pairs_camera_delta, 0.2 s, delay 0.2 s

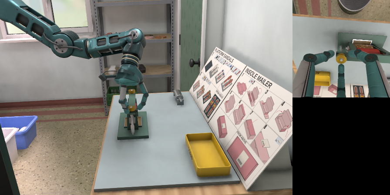R -57 33 936, 4 93 36, 40 -35 85, 44, tips 0 -30 153, 26 15 153, -26 15 153. Base. Camera 1413, -4 -93 -37

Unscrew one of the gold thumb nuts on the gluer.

position x=+0 y=+0 z=+0 grip=-15 thumb thumb_x=+0 thumb_y=+10 thumb_z=+0 index index_x=-6 index_y=-4 index_z=+0 middle middle_x=+7 middle_y=-4 middle_z=+0
